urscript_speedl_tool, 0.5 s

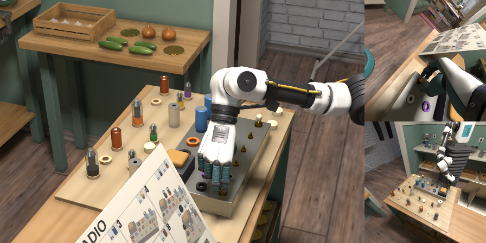R 91 788 988, -1 100 1, -25 1 -97, 19, tips 15 30 124, 23 64 126, 6 64 126, -10 40 66, -22 39 60. Base. Camera 882, 0 53 85, 100 0 0

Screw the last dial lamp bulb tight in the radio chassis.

speedl(in_tool([0.000, 0.001, -0.001, -0.01, 0.00, -0.90]), a=5)
rq_move(245)
set_thumb([0.001, 0.010, 0.000])
set_index([0.000, -0.014, 0.001])
set_middle([0.000, -0.022, 0.000])
set_ring([0.000, 0.000, 0.000])
set_little([0.000, 0.000, 0.000])
set_base([0.000, 0.000, 0.000])
